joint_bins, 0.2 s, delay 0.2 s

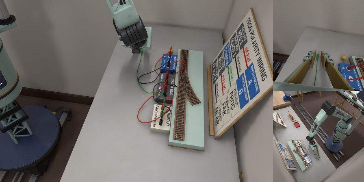R joints -35 50 108 70 51 28, 494 629 916, -43 59 -68, 80 60 1, 24. Torso joints 157. Base. Camera 1155 -53 1595, -49 48 -73, 70 72 0

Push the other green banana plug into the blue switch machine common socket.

128 128 128 128 128 128 35 128 128 128 128
